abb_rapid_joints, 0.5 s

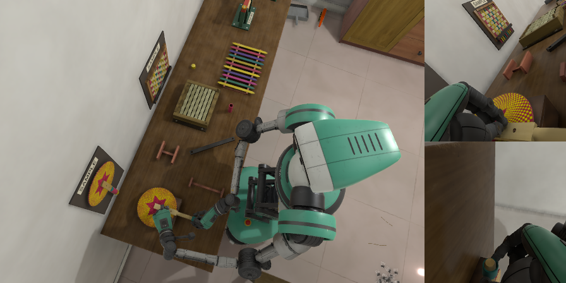R joints 52 3 -92 90 -11 -53 8, 435 215 54, 81 -5 -59, 9 100 3, 12, tips 19 28 124, 16 66 126, 7 45 63, -10 43 56, -22 41 51. L joints 33 31 -16 70 92 -67 -72, 573 200 68, 19 -38 -90, -40 81 -43, 0, tips 17 -51 122, 25 -54 126, 6 -48 123, -10 -43 56, -22 -42 51. Torso joints 291. Base. Camera 405 317 1413, 0 -35 -94, -99 -15 5
T_ROB_R: MoveAbsJ [52.3,2.8,-91.6,89.8,-10.7,-53.4,7.7], vmax, fine, tool0;
T_ROB_R: g_MoveTo 12.1;
T_ROB_R: Set_thumb [18.8,28.4,123.7];
T_ROB_R: Set_index [15.9,66.3,125.6];
T_ROB_R: Set_middle [6.8,44.6,63.0];
T_ROB_R: Set_ring [-10.5,42.9,56.0];
T_ROB_R: Set_little [-22.2,41.4,51.2];
T_ROB_L: MoveAbsJ [33.2,30.9,-15.8,70.1,92.0,-66.7,-72.5], vmax, fine, tool0;
T_ROB_L: g_MoveTo 0.0;
T_ROB_L: Set_thumb [16.7,-50.8,122.1];
T_ROB_L: Set_index [25.2,-54.0,126.0];
T_ROB_L: Set_middle [6.1,-48.0,122.7];
T_ROB_L: Set_ring [-10.2,-43.3,56.0];
T_ROB_L: Set_little [-21.8,-41.9,51.1];
Set_torso [291.4];
Set_base [0.0,0.0,0.0];

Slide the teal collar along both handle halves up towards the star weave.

T_ROB_R: MoveAbsJ [51.0,2.5,-92.1,91.6,-12.0,-55.7,7.9], vmax, fine, tool0;
T_ROB_R: g_MoveTo 12.0;
T_ROB_R: Set_thumb [18.9,28.0,123.8];
T_ROB_R: Set_index [16.0,65.5,125.4];
T_ROB_R: Set_middle [6.8,44.6,63.5];
T_ROB_R: Set_ring [-10.8,43.2,56.5];
T_ROB_R: Set_little [-21.8,41.5,51.2];
T_ROB_L: MoveAbsJ [33.3,30.6,-16.1,69.2,91.8,-66.7,-72.9], vmax, fine, tool0;
T_ROB_L: Set_thumb [16.5,-61.3,117.3];
T_ROB_L: Set_index [22.2,-44.7,121.9];
T_ROB_L: Set_middle [5.6,-42.7,120.5];
T_ROB_L: Set_ring [-10.7,-42.8,56.6];
T_ROB_L: Set_little [-21.4,-41.9,51.1];
